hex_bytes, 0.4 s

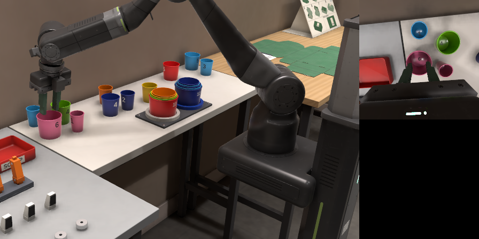R -348 588 1284, -12 99 9, 62 0 78, 34. Base. Camera 1478, 3 42 91, 100 -6 0

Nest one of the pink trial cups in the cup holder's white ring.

7CE802969800800800B03800800800
